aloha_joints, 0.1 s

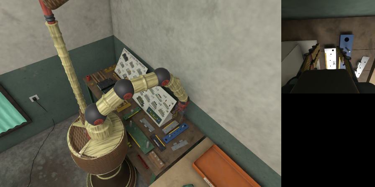R joints 0 53 24 71 0 31 -12, 696 1 876, 1 0 -100, 22 -98 0, 63. Torso joints 416. Base. Camera 24 -596 2173, 29 58 -76, 91 -42 3
[-0.001, 0.931, 0.422, 1.240, -0.001, 0.537, -0.217, 0.47, 0.416, 0.000, 0.000, 0.000]

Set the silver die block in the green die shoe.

[0.006, 0.897, 0.439, 1.278, -0.003, 0.516, -0.232, 0.42, 0.416, 0.000, 0.000, 0.000]
